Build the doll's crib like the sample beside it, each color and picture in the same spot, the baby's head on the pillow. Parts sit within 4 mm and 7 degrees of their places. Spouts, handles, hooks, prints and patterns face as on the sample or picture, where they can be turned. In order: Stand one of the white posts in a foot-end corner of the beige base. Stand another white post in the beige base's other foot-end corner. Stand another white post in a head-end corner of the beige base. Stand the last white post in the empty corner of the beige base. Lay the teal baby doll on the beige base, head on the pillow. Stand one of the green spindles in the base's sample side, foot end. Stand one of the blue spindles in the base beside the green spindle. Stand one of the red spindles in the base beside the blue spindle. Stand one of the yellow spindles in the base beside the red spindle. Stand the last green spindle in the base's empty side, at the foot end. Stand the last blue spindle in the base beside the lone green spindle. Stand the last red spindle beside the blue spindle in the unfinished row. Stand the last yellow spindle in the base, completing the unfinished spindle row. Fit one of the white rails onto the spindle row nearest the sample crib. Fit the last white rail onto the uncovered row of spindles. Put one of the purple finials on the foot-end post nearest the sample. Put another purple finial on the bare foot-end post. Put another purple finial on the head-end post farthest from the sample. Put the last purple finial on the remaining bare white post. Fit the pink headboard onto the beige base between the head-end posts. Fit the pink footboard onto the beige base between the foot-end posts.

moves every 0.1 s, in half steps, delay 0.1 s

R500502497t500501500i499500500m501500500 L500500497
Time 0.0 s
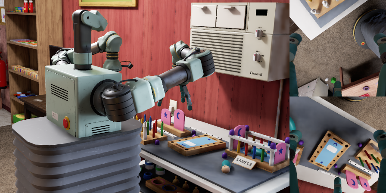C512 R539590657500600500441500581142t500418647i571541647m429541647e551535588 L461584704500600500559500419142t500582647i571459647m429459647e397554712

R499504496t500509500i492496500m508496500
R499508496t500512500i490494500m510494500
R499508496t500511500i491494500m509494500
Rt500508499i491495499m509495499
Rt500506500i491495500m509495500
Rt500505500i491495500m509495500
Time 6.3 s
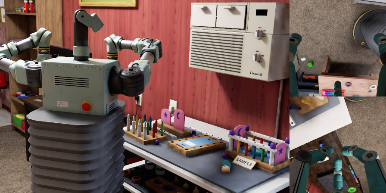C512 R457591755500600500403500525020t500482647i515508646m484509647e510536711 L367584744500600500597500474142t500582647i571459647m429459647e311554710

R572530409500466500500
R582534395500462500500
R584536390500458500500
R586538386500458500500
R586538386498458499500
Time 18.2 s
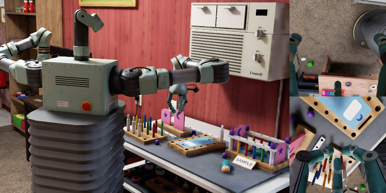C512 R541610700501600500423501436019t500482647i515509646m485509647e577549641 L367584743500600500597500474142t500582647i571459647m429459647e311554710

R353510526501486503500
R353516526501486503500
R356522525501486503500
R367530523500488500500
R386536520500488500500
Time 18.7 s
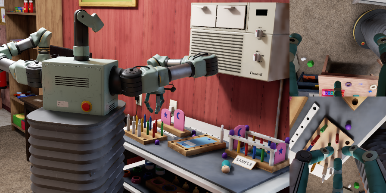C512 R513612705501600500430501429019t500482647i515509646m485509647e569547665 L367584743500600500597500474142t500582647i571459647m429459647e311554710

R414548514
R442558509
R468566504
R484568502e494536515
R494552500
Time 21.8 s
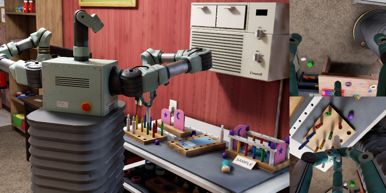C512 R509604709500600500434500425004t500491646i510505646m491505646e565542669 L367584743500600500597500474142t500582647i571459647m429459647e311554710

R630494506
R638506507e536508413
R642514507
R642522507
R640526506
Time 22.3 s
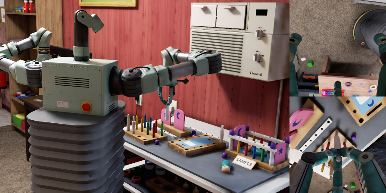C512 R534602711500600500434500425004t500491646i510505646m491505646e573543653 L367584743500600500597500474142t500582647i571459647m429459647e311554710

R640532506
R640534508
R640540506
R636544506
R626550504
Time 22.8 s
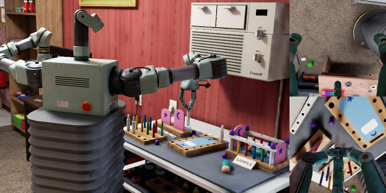C512 R562608712500600500434500425004t500491646i509506646m491505646e576547644 L367584743500600500597500474142t500582647i571459647m429459647e311554710

R611556504
R581558503
R551556502
R526542500
hold
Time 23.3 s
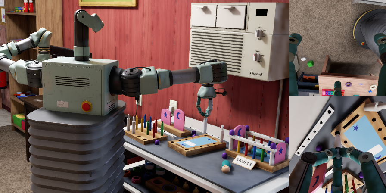C512 R582618713500600500434500425004t500491646i509506646m491505646e577552644 L367584743500600500597500474142t500582647i571459647m429459647e311554710

hold
hold
hold
R497492501
R497486501
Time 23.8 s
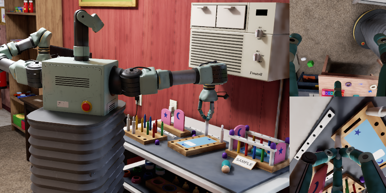C512 R584621713500600500434500425004t500491646i509506646m491505646e577553644 L366584743500600500597500474142t500582647i571459647m429459647e311554710

R497484501
hold
R496496498
hold
hold
hold
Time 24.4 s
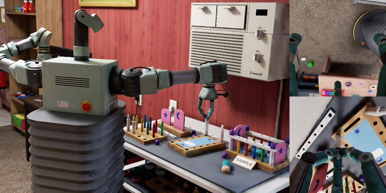C512 R584619713500600500434500425004t500491646i509506646m491505646e577552644 L367584743500600500597500474142t500582647i571459647m429459647e311554710

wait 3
R498500499
hold
hold
R498502499
R498506499
R498512499
R499518497
R499524497
R500532496i485490490m515492490e501506498
R502538496
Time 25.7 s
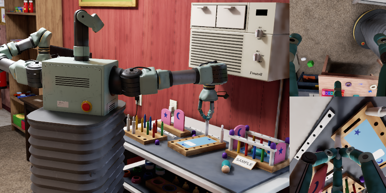C512 R584621713500600500434500425004t500491646i509506646m492505646e577553644 L367584743500600500597500474142t500582647i571459647m429459647e311554710

R502548494
R504554495
R503556493
R503548493
R502534494
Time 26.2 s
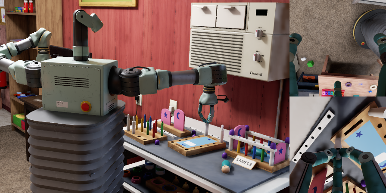C512 R584626713501600501434501425004t500491646i509505645m492505645e577555644 L366584743500600500597500474142t500582647i571459647m429459647e311554710

R499516497
R497500501
R497498501
R497500501497500501500
hold
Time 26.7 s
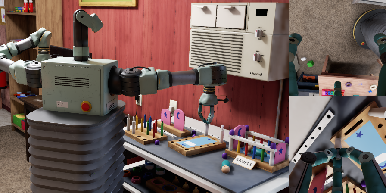C512 R584626713500600501434501425004t500490646i509505645m491505645e577555644 L367584743500600500597500474142t500582647i571459647m429459647e311554710

hold
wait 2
R497500501t500509496i488493494m512493494
R497498501t500503499i496498498m504498498
Rt500499500i501500500m499500500
R498494499t500498500i502501500m498501500
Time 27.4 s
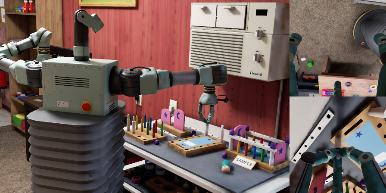C512 R584626713500600500434500425005t500490646i510506646m491505646e577554644 L367584743500600500597500474142t500582647i571459647m429459647e311554710

R496474500t500497499i502501499m497502499
R491452501t500496499i503502499m497502499
R473438502t500497500
R452438502t500497500
R420446504t500498501i501501501m498501501
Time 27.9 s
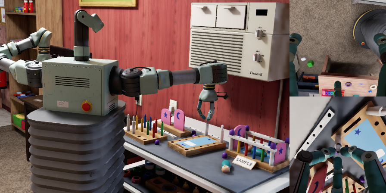C512 R583620713500600500434500425014t500485646i513508645m488507645e577552644 L367584743500600500597500474142t500582647i571459647m429459647e311554710

R394458506i501501501m498501501
R371470508t500498501m498502501
R361482508i501500501e491480527
R354490507m499501501
R354496507
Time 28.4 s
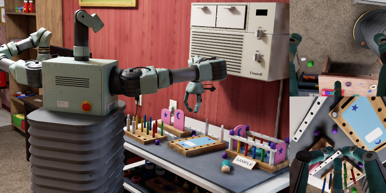C512 R563612714500600500434500425019t500482647i515509646m485509646e576548646 L367584743500600500597500474142t500582647i571459647m429459647e311554710

R352498506
R352500506
R352502508
R352502508
R352502508
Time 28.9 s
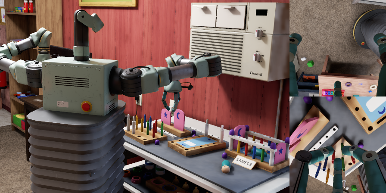C512 R535611716501600500434500425020t500482647i516509647m485509647e572546658 L367584743500600500597500474142t500582647i571459647m429459647e311554710

R352502506
R354506507e443492596
R356514508
R363524506
R377536505
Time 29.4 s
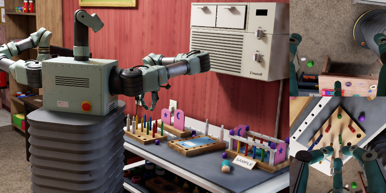C512 R507611718501600500434501425020t500482647i516509647m485509647e562545677 L367584743500600500597500474142t500582647i571459647m429459647e311554710

R405550504
R434562503
R461570499
R481570499
R492552499
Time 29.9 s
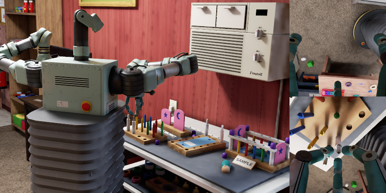C512 R489621719500600500434500425020t500482647i516509647m485509647e551551691 L366584744500600500597500474142t500582647i571459647m429459647e311554710

hold
hold
hold
hold
hold
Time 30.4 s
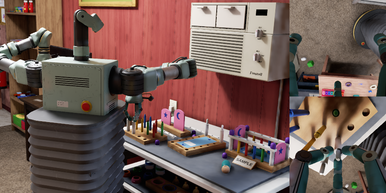C512 R488627719500600500434500425020t500482647i516509647m485509647e551556692 L367584743500600500597500474142t500582647i571459647m429459647e311554710

R499504497t500505500i495497500m504497500
hold
Rt500505500i495497500m505497500
Rt500505500i495497500m505497500
R498502499t500505500i495497500m505497500
Rt500505500i499500500m501500500
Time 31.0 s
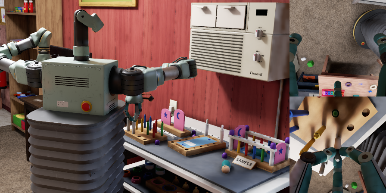C512 R488627719500600500434500425008t500488647i510506648m489506647e551556692 L367584743500600500597500474142t500582647i571459647m429459647e311554710

Rt500504498i493496496m507496496
R498500499t500509494i487492491m513493491
R500482500t500512492i482489487m518489488
R502462496m517490489
R518450482i483491489
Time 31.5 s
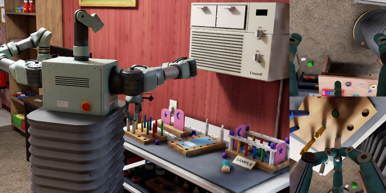C512 R489626719500600500434500425005t500490646i509504647m491505646e551556691 L367584744500600500597500474142t500582647i571459647m429459647e311554710

R537450463
R564456440i483492489
R585464420
R598472408
R603480402
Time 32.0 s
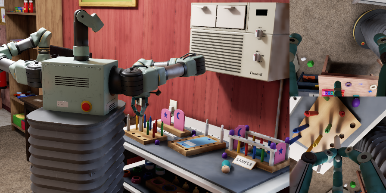C512 R499617709500600500434500425004t500490646i509504647m491505647e559550681 L367584744500600500597500474142t500582647i571459647m429459647e311554710

R605486398
R606488399
R606492399
R606494399
R605496398
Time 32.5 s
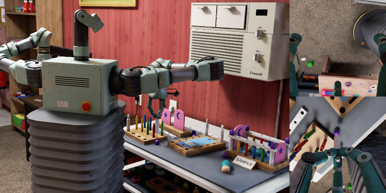C512 R520614690500600501434500425004t500490646i509504647m491505646e575550652 L367584743500600500597500474142t500582647i571459647m429459647e311554710

R606500399
R606504399
R604508400
R597516406
R586524417e466564356
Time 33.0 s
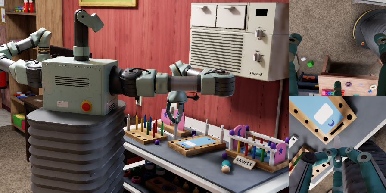C512 R542614670499600501434500425004t500490646i509504647m491505646e578559614 L367584743500600500597500474142t500582647i571459647m429459647e311554710

R564536438i482493489m516490489
R540542460
R521534481
hold
hold
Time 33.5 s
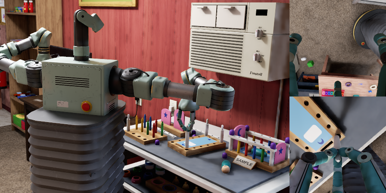C512 R552620660500600500434500425004t500490646i509505647m491505647e573567594 L366584743500600500597500474142t500582647i571459647m429459647e311554710

hold
hold
hold
R497502501
hold
R498504504
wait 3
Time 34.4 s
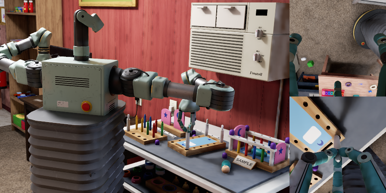C512 R553621660500600500434500425004t500490646i509505647m491505647e573568594 L366584743500600500597500474142t500582647i571459647m429459647e311554710

hold
R494500498
R492500494
hold
hold
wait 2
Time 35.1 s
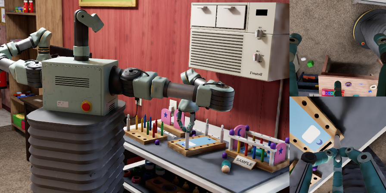C512 R552621660500600500434500425004t500490646i509505647m491505647e573568594 L366584743500600500597500474142t500582647i571459647m429459647e311554710

R498502499
R498506499
R498510499
R498516499
R500524500
R502530501
R504536502
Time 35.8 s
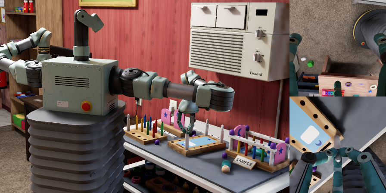C512 R552623659500600500434500425004t500490646i509505647m491505646e573568593 L366584743500600500597500474142t500582647i571459647m429459647e311554710

R506546502
R506550502i483490490
R504552502
hold
hold
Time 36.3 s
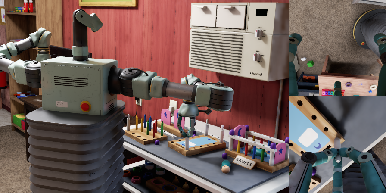C512 R552627659500600500434500425004t500491646i509505646m491506646e573568593 L366584743500600500597500474142t500582647i571459647m429459647e311554710

R500518500
R501506503
R501504503
R499504502
hold
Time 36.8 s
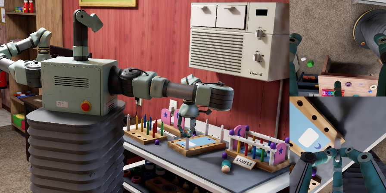C512 R553627660500600500434500425005t500490646i509505646m490505646e573568593 L367584743500600500597500474142t500582647i571459647m429459647e311554710

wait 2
R497502501t500506497i491495495m509495495
R497500501t500501500i499500500m501500500
Rt500499500i501501500m499501500
R498494499t500497500i502502500m497501500
R498472499t500496499i503502499m497502499e498504499
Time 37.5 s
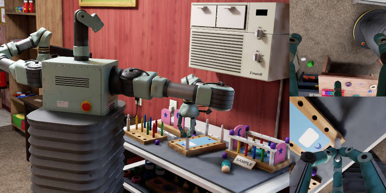C512 R553627660500600500434500425007t500489647i510505647m490506647e573568593 L367584743500600500597500474142t500582647i571459647m429459647e311554710

R497448503t500495500i505503500m495503500e501502503
R486432514m497502500
R472428527
R447438550t500499500
R425450571t500499500
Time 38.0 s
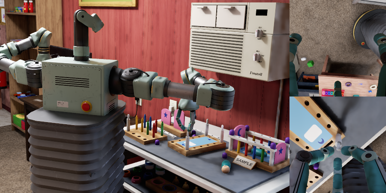C512 R552619661500600500434500425018t500483646i515508647m485508646e574567596 L366584743500600500597500474142t500582647i571459647m429459647e311554710

R407466589
R396480600
R390490604
R387498607e489436686
R385502606e471446687
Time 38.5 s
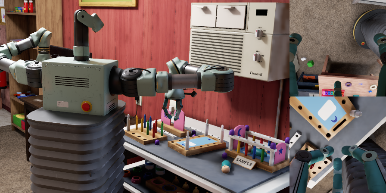C512 R535610678501600500434500424019t500482646i515509647m485509646e579554624 L367584743500600500597500474142t500582647i571459647m429459647e311554710

R385504606
R385504606
R385504606
R385504606
R386504604
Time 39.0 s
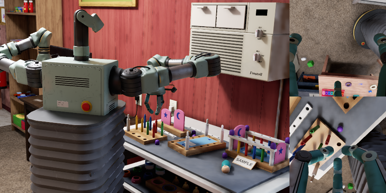C512 R513611698501600500434500425019t500482646i515509647m485509646e571546661 L367584743500600500597500474142t500582647i571459647m429459647e311554710

R386508604
R386512603e404498623
R392524598
R400534591
R421550571
